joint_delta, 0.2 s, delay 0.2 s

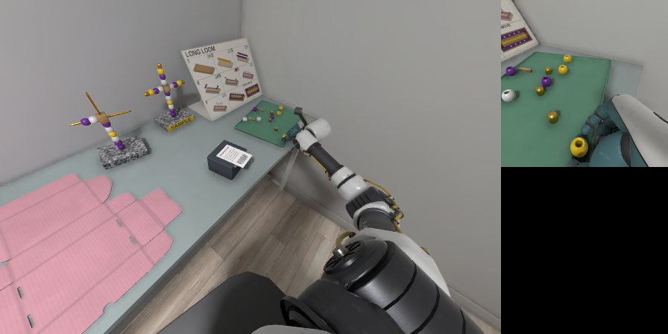R joints 15 58 82 36 -46 78, 553 -620 24, 54 26 -80, 44 -90 0, 23, tips 15 20 124, 15 73 125, 6 44 74, -10 40 66, -22 39 59. Torso joints 222. Base. Head -35 41. Camera 132 -55 534, 50 -43 -75, -57 -81 8

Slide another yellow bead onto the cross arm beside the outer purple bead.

R501494497494502498501t500500500i500500500m500500499r500500500l500500500 B500500500 E500500
